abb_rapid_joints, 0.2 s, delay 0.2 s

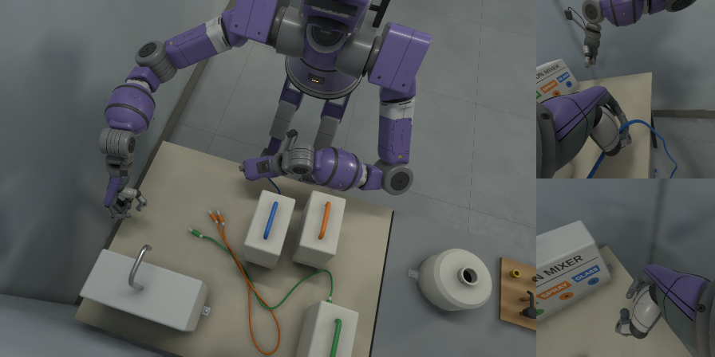R joints 76 57 -41 83 63 -64 75, 621 -342 881, 16 59 -79, 68 -64 -34, 12, tips 17 28 106, 17 66 108, 6 44 74, -10 40 66. L joints 66 27 -63 122 49 -65 24, 351 -96 838, -22 -24 -95, -54 84 -9, 0, tips 17 -41 107, 19 -51 108, 7 -45 63, -10 -43 55. Torso joints 392. Base. Camera 802 68 1840, -40 -9 -91, -35 94 5
T_ROB_R: MoveAbsJ [75.6,57.0,-41.1,82.7,63.5,-63.5,74.5], vmax, fine, tool0;
T_ROB_R: g_MoveTo 12.1;
T_ROB_R: Set_thumb [17.2,27.8,106.1];
T_ROB_R: Set_index [17.3,65.9,108.0];
T_ROB_R: Set_middle [6.2,43.7,74.3];
T_ROB_R: Set_ring [-10.0,40.3,65.8];
T_ROB_L: MoveAbsJ [66.4,26.5,-62.9,121.6,49.4,-64.6,23.9], vmax, fine, tool0;
T_ROB_L: g_MoveTo 0.0;
T_ROB_L: Set_thumb [16.8,-41.0,107.0];
T_ROB_L: Set_index [19.2,-50.7,108.0];
T_ROB_L: Set_middle [6.9,-44.7,62.8];
T_ROB_L: Set_ring [-10.2,-42.9,55.5];
Set_torso [392.3];
Set_base [0.0,0.0,0.0];

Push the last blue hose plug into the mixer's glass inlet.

T_ROB_R: MoveAbsJ [75.5,57.1,-41.1,82.6,63.7,-63.4,74.3], vmax, fine, tool0;
T_ROB_R: g_MoveTo 12.3;
T_ROB_R: Set_thumb [17.1,27.6,106.1];
T_ROB_R: Set_index [17.1,66.0,108.0];
T_ROB_R: Set_middle [6.3,43.8,74.1];
T_ROB_R: Set_ring [-10.0,40.3,65.9];
T_ROB_L: MoveAbsJ [66.5,26.2,-63.1,121.5,49.0,-65.0,24.2], vmax, fine, tool0;
T_ROB_L: g_MoveTo 0.4;
T_ROB_L: Set_thumb [18.8,-49.1,102.3];
T_ROB_L: Set_index [21.0,-43.2,103.4];
T_ROB_L: Set_middle [6.9,-44.4,63.4];
T_ROB_L: Set_ring [-10.2,-42.1,56.1];
Set_base [-1.9,-12.8,0.6];
